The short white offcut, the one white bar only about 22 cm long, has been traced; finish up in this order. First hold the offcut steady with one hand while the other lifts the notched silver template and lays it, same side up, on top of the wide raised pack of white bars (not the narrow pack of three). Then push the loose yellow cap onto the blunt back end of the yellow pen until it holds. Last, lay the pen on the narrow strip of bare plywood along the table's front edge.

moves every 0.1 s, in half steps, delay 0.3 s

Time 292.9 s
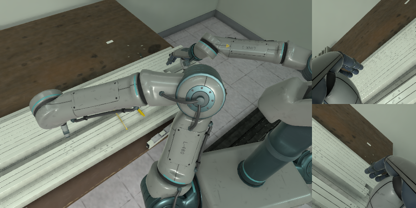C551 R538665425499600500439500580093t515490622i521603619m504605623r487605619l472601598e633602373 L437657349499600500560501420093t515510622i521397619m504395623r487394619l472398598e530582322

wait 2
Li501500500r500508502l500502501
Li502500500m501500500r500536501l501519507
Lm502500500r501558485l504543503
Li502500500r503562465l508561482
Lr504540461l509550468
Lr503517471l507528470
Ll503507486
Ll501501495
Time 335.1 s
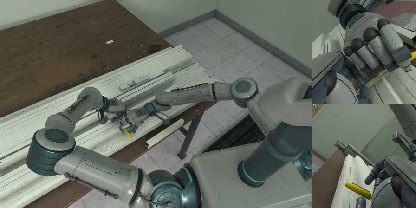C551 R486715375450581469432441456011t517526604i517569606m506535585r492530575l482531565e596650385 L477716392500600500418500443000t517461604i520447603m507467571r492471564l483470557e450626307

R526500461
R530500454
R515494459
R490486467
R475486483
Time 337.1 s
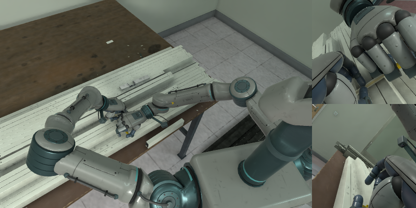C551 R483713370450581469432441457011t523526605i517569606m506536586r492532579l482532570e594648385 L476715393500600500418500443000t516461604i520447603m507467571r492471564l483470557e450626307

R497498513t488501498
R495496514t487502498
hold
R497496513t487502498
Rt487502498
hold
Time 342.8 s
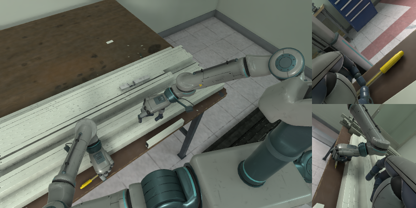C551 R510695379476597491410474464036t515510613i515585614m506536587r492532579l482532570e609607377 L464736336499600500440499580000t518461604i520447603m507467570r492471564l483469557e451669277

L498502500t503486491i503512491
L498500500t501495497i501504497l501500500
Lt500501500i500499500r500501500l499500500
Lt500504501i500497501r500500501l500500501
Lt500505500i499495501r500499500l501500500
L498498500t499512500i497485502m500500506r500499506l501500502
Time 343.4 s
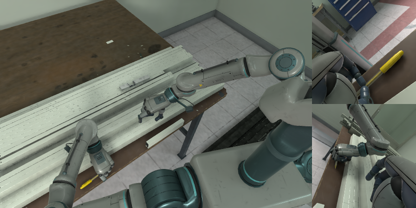C551 R510695379476597491410474464036t515510613i515585614m506536587r492532579l482532570e609607377 L464736336499600501441499580000t518461604i520447603m507467570r492471564l483469557e451670277

R500502500 L498488500t498513499i498487502m500499506r499499507l500500505
L500472500t499512499i499492501m500498511r499500505l500499510
L500450500t499509499i500499500m500498507r499499508l500499510
L498430500r500499507l500499508e484436500
L498412500t500505499m500499503r500499504e487436497
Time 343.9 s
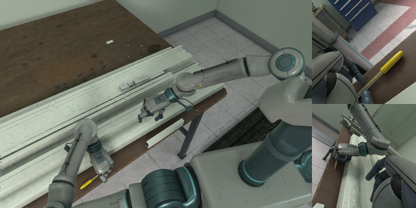C551 R510695379476597491410474464036t515510613i515585614m506536587r492532579l482532570e609607377 L464735336499600500440499580005t517471604i518434605m507467574r492470569l483469559e451669277

L500406500t501498500m500499503r500499502e494458491
L501424498t501494500l500499502e499480494
L500446498m500499503e499488496
L500472500m499499503e499492502
Lt500498500
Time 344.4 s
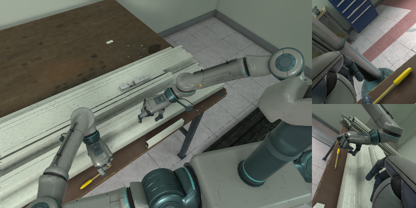C551 R510696379476597491410474464036t515510613i515585614m506536587r492532579l482532570e610607377 L464718336499600501440499580013t517477604i518433605m507465582r492469577l482468569e448656275

hold
hold
hold
hold
hold
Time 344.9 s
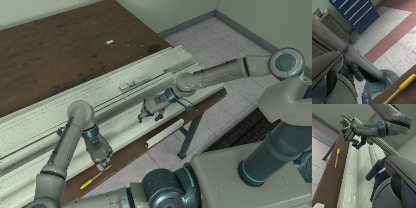C551 R510696379476597491410474464036t515510613i515585614m506536587r492532579l482532570e610607377 L464709336499600500440499580008t518471604i518433605m506464586r491468578l482468570e448655275

hold
hold
hold
hold
hold
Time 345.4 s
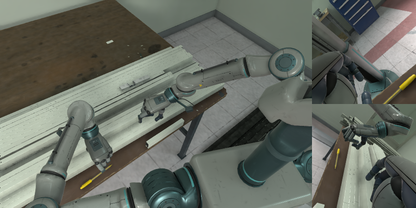C551 R510696379476597491410474464036t515510613i515585614m506536587r492532579l482532570e610607377 L464709336499600500440500580007t517471604i518433605m506464586r491468578l482468570e448655275

hold
hold
hold
hold
hold
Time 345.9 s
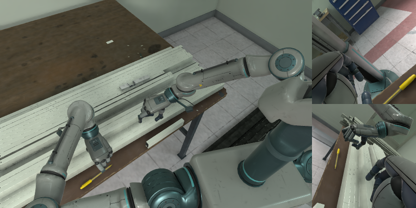C551 R510696379476597491410474464036t515510613i515585614m506536587r492532579l482532570e610607377 L464709336499600500440500580007t517471604i518433605m506464586r491468578l482468570e448655275

done
